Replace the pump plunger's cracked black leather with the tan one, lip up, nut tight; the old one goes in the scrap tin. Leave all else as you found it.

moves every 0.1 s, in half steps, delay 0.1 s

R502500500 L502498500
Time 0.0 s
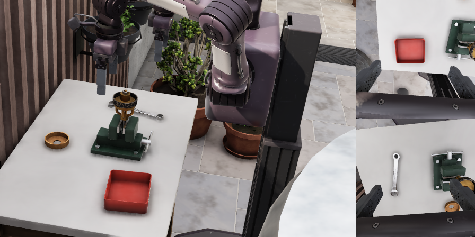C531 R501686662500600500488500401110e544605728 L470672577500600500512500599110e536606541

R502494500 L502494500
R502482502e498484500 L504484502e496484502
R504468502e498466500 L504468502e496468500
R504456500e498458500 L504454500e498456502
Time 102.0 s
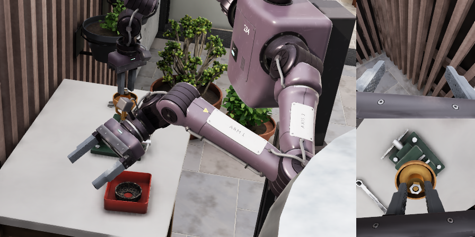C531 R478706631500600500432500427026e499604696 L466686499430547446438500579098e579671493

hold
hold
hold
hold
R502498502500546500500
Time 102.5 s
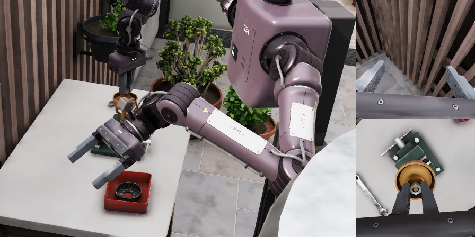C531 R478706631500600500436500423017e499604696 L466686499430547446438500579098e579671493

R502498502500592500500
R502498502500606500500
R502498502500608500500
R504498502500608500500
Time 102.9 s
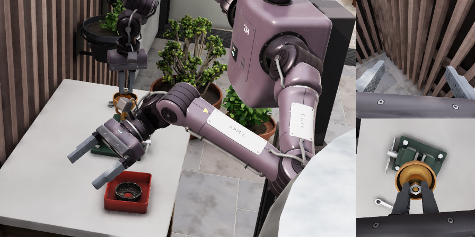C531 R478706631500600500402500478016e498608697 L466686499430547446438500579098e579671493

R504498502500608500500e494516503
R504498502500608500500
R504498502500608500500
R504498502500608500500e494514501
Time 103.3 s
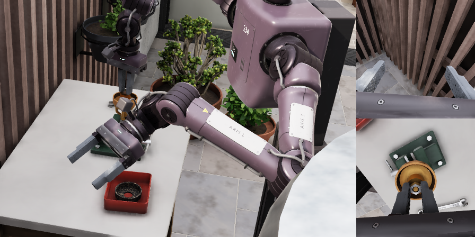C531 R478706631500600500425500566016e496613699 L466686499430547446438500579098e579671493

R504498502500608500500e496508500
R504498502500608500500e500494496
R506498503500608500500
R506498503500608500500e496508500
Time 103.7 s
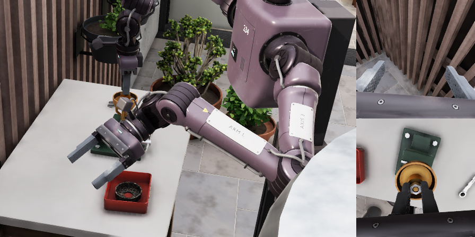C531 R478706631500600500499500600016e496613699 L466686499430547446438500579098e579671493

R506498503500608500500e501494494
R506498501500608500500e501492492
R504498500500608500500
R504498500500608500500e496502496
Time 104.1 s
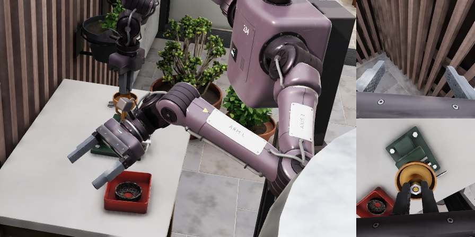C531 R478706631500600500566500576016e496613699 L466686499430547446438500579098e579671493

R504498500500608500500e501492494
R504498500500608500500
R504498500500608500500e496508500
R504498500498608500500e500494496
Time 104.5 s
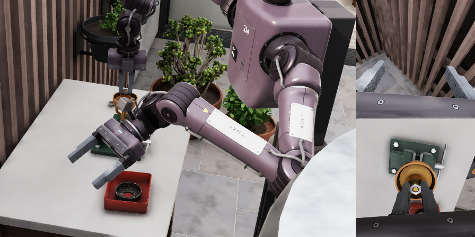C531 R478706631500600501600500502016e496614699 L466686499430547446438500579098e579671493

R504498500498608500500
R502498500500608500500e496508500
R502498500500606500511
R502498500500588500500
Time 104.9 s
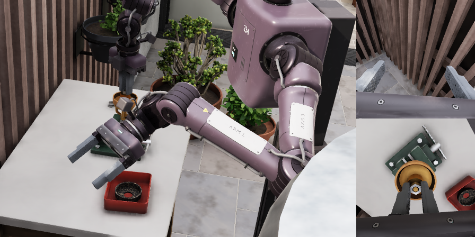C531 R478707631500600501562500421016e495615699 L466686499430547446438500579098e579671493

R502498500498564500500
R502498500498536500500
R502498500500512500500
hold
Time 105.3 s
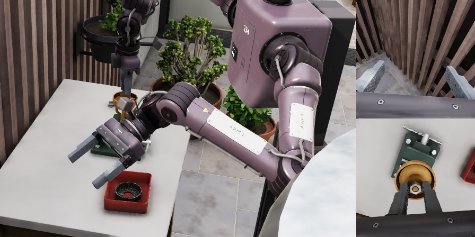C531 R478706631500600500534500406027e495617700 L466686499430547446438500579098e579671493

hold
hold
hold
R502500504500454500500e502488496
R502500502500408500500
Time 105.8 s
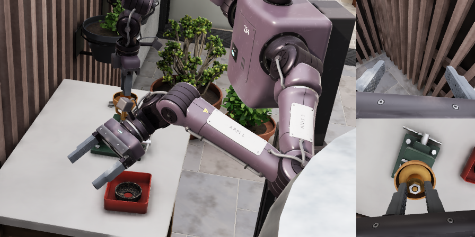C531 R478706631500600500535500406027e495617700 L466686499430547446438500579098e579671493

R502498502500394500500
R502498502500392500500e505484494
R502498502500390500500
R502498502500390500500e505482492
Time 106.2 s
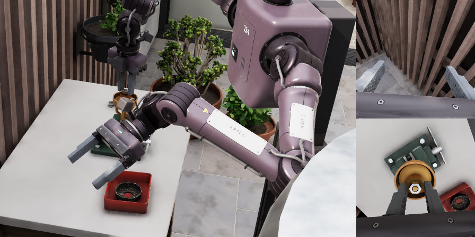C531 R478706631500600500590500456027e496613699 L466686499430547446438500579098e579671493

R502500502500392500500
R502500502500392500500e505482490
R502498502500392500500
R502498502498392500500e505484488
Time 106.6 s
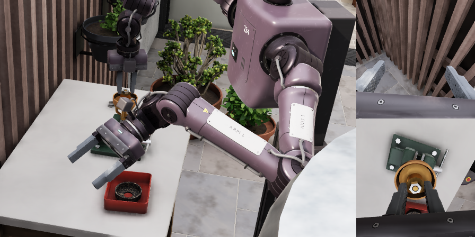C531 R478706631500600501588500547027e497608697 L466686499430547446438500579098e579671493

R504500502500392500500
R504498502500392500500
R502498502500392500500
R500500502500392500500e498500498
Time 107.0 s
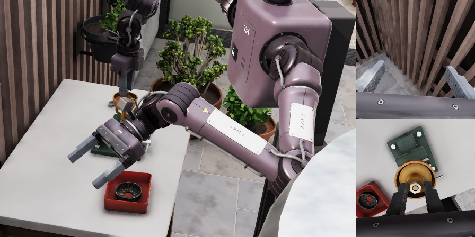C531 R478706631500600500534499594027e498605696 L466686499430547446438500579098e579671493

R502500502498392500500
R502500502498392500500e498504500
R502498502500392500500
R502498502500392500500
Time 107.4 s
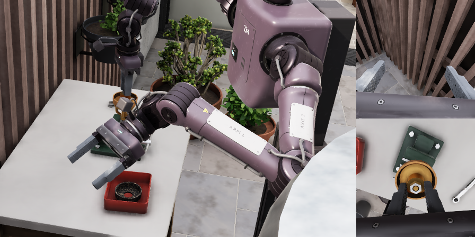C531 R478707631500600500445500583027e499605696 L466686499430547446438500579098e579671493

R502498502500392500500e498504500
R502500502500392500500
R502500502500392500500
R502498502500392500500e496504500
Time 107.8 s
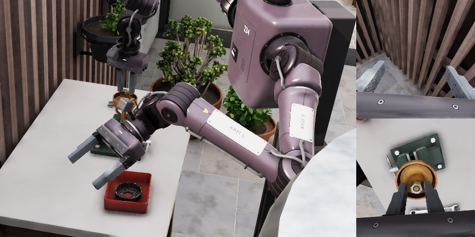C531 R478707631500600500403500525027e499605696 L466686499430547446438500579098e579671493

R502498502500392500500
R502500502500396500473
R502498502500412500500e500498496
R502498502500436500500
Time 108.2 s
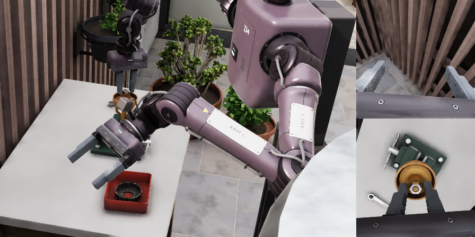C531 R478706631500600500416500446027e499604695 L466686499430547446438500579098e579671493

R502500502500466500500
R502500502500488500500
hold
hold
